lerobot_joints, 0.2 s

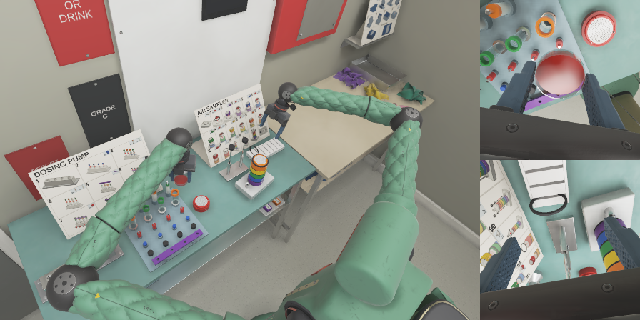R joints 119 64 -120 100 -63 76 116, 763 -419 192, -2 31 -95, -100 -6 0, 94. L joints 91 38 -78 107 93 -101 29, 735 102 227, 0 0 -100, -64 -77 -1, 53. Torso joints 630. Base. Camera 130 460 1152, 44 -49 -75, -64 -76 12
{"right_j1.pos": 118.6, "right_j2.pos": 63.8, "right_j3.pos": -119.9, "right_j4.pos": 99.7, "right_j5.pos": -62.7, "right_j6.pos": 75.6, "right_j7.pos": 116.0, "right_grip.pos": 85, "left_j1.pos": 90.5, "left_j2.pos": 38.2, "left_j3.pos": -78.3, "left_j4.pos": 107.4, "left_j5.pos": 93.4, "left_j6.pos": -101.3, "left_j7.pos": 29.4, "left_grip.pos": 48, "t1.pos": 629.6, "forward.pos": 0.0, "left.pos": 0.0, "turn_left.pos": 0.0}

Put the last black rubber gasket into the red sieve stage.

{"right_j1.pos": 114.7, "right_j2.pos": 64.7, "right_j3.pos": -118.9, "right_j4.pos": 98.3, "right_j5.pos": -58.4, "right_j6.pos": 70.8, "right_j7.pos": 113.7, "right_grip.pos": 85, "left_j1.pos": 91.9, "left_j2.pos": 33.7, "left_j3.pos": -78.3, "left_j4.pos": 106.8, "left_j5.pos": 94.7, "left_j6.pos": -101.5, "left_j7.pos": 33.7, "left_grip.pos": 44, "t1.pos": 624.6, "forward.pos": 0.0, "left.pos": -0.1, "turn_left.pos": 0.0}
